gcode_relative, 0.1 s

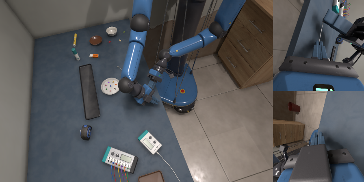R 555 26 844, -26 62 -74, 79 -31 -54, 5. L 503 -40 826, 85 -9 -52, 46 -36 81, 0. Camera 948 129 1659, -43 -25 -87, -42 91 -5

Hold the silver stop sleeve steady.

T1 G91 G1 X0.0 Y0.0 Z0.0 A0.0 B0.0 C0.0 S0.1
T2 G91 G1 X1.4 Y2.2 Z-0.4 A0.4 B-0.2 C0.0 S3.0
